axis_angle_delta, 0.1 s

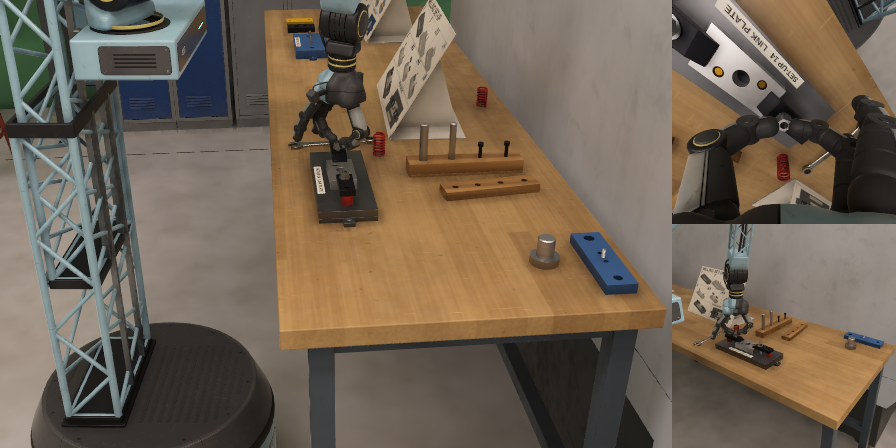R 480 37 77, -5 5 -100, -74 67 7, 11, tips 0 -18 158, 30 97 176, 0 16 160, -30 96 175. Base. Camera 517 -1674 775, -2 88 -47, 100 2 -1

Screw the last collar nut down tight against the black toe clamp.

position: 0.2 0.2 0.0; rotation: 0.00 0.00 -1.00 20.5; gripper: 0.0; thumb: 0.0 0.8 -0.5; index: 0.0 -0.1 0.0; middle: 0.0 -1.4 -0.8; ring: 0.0 -0.1 0.1
